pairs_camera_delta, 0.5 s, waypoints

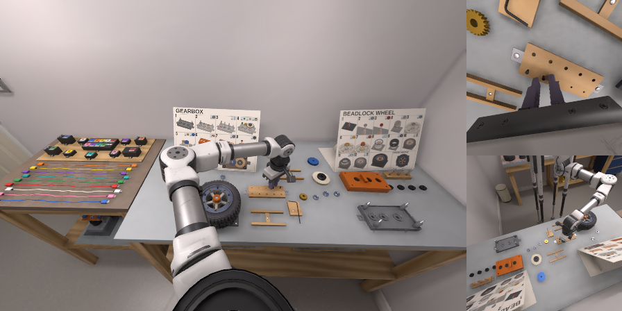R 179 132 746, 0 74 67, -82 39 -43, 18. Base. Head 0 42. Camera 627, 0 -74 -67

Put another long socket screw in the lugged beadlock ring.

position x=+0 y=-4 z=-4 grip=-18 | base forward=+0 left=+0 turn_left=+0.0
